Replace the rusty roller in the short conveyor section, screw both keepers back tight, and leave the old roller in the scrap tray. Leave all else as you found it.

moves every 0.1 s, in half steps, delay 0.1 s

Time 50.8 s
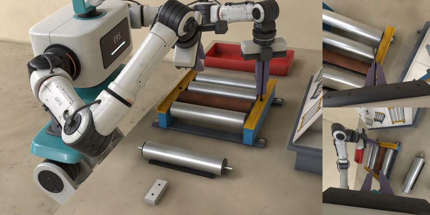C530 R521612503523571567477571433023e455612429 L571660541500600500600500504004e535612604

L506500497500604500500
L506500497500614500500e501488494
L506500495500616500500
L505498493500614500500
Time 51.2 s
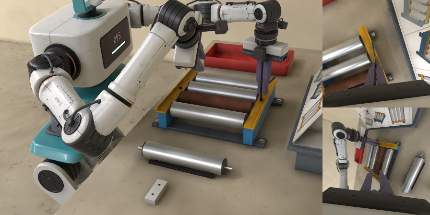C530 R521612503523571567477571433023e455612429 L573660541500600500570500428004e535611603

L503500494500614500500
L501500494500616500500e502490496
L499500492500616500500
L499500492500616500500
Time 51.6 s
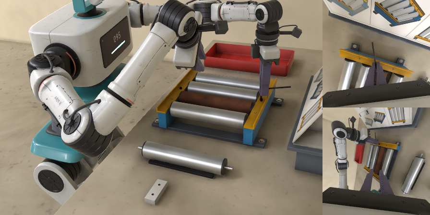C530 R521612503523571567477571433023e455612429 L573660539500600500490500401004e535609602

L497502494500616500500
L495500494500614500500
Re500502500 L493498495500614500500e500492500
L494498497500616500500
